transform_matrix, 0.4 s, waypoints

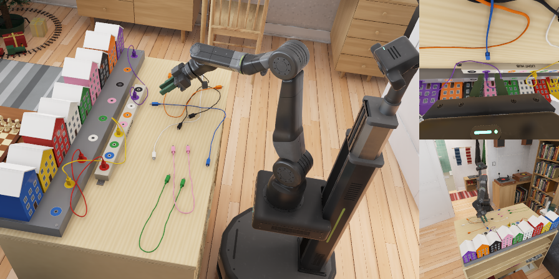R 603 -205 948, 74 19 -64, -25 97 0, 24. Base. Camera 299 1066 1962, 6 -71 -70, -99 -15 7
matrix: -0.619 -0.251 0.745 0.603 -0.163 0.968 0.190 -0.205 -0.769 -0.004 -0.640 0.948; gripper: 0.024
base: 0.000 0.000 0.000

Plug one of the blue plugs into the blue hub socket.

matrix: -0.623 -0.247 0.742 0.629 -0.159 0.969 0.190 -0.197 -0.766 0.000 -0.643 0.882
